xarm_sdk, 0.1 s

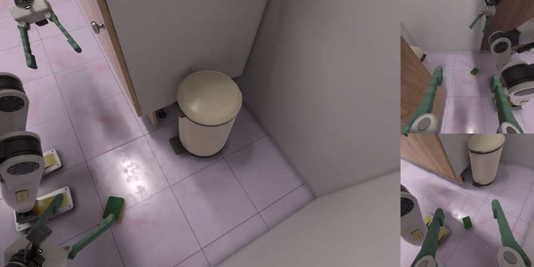R 276 -324 456, 53 52 -68, 66 -75 -6, 124. L 353 136 520, -1 -87 -50, -99 8 -13, 124. Camera 457 -510 1057, 27 36 -90, 87 -49 7
right.set_servo_cartesian([276.3, -324.0, 456.4, -174.8, -47.2, 37.4])
right.set_gripper_position(850)
left.set_servo_cartesian([353.2, 135.7, 520.1, -165.4, -58.9, -107.4])
left.set_gripper_position(850)

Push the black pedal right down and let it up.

right.set_servo_cartesian([276.3, -324.0, 435.4, -174.9, -47.2, 37.5])
left.set_servo_cartesian([353.2, 135.7, 499.1, -165.4, -58.9, -107.3])
